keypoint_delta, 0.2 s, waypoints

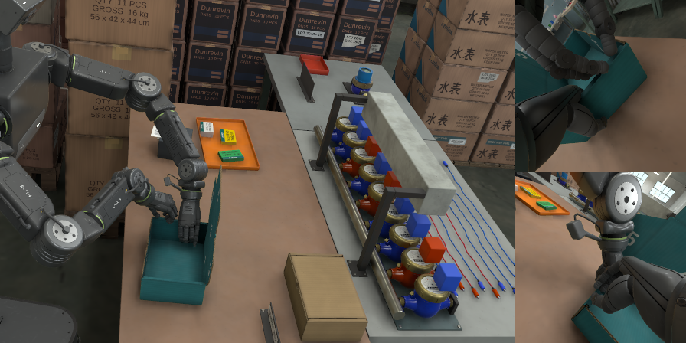R -86 1120 1379, 1 97 22, 95 -8 31, 9, tips 13 31 102, 17 51 104, 4 54 104, -10 57 103, -23 58 92. L -10 1192 1389, 10 99 11, 3 -11 99, 6, tips 13 -40 101, 17 -58 105, 4 -58 104, -10 -57 102, -24 -89 84. Base. Camera 2053, 10 55 83, 98 -18 0

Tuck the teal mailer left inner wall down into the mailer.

R496476483479501494522498508t499486502i500510502m500510501r500505500l500505500 L502500501498501494498499506t500493497i500505498m500501499r500501500l500500500 B500500500
